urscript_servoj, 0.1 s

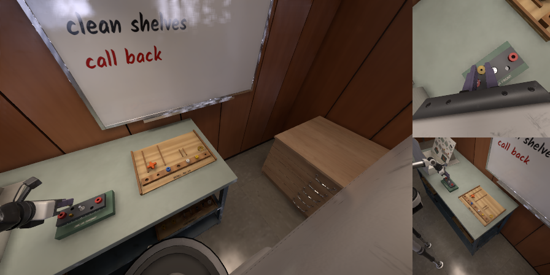R joints -101 91 94 105 75 53 26, 680 318 113, 52 -24 -82, -42 -91 0, 18. Torso joints 686. Base. Camera 243 -39 634, 65 -35 -67, -48 -88 0
servoj([-1.7715, 1.5954, 1.6424, 1.8377, 1.3055, 0.9288, 0.4604])
rq_move(214)
set_torso([0.686])
set_base([0.000, 0.000, 0.0000])

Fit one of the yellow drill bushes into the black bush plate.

servoj([-1.7700, 1.5754, 1.6565, 1.8079, 1.3108, 0.9278, 0.5019])
rq_move(255)
set_base([0.000, 0.000, -0.0001])
